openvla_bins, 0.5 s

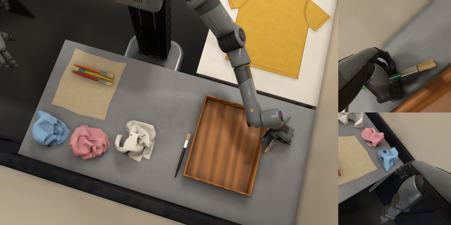R -648 -251 1037, 1 20 98, 13 97 -20, 96, tips 17 -13 122, 29 106 123, 6 107 125, -18 107 121. L 499 114 1166, 1 21 98, -93 -37 8, 14, tips 17 -25 108, 26 -68 109, 6 -44 75, -13 -40 67. Base. Camera 1165, 0 -20 -98

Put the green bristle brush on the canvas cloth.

128 128 128 128 128 128 255 128 128 128 128 128 128 128 128 128 128 128 128 128 129 131 128 128 128 38 128 128 127 128 128 128 128 128 128 128 128 128 128 128 128
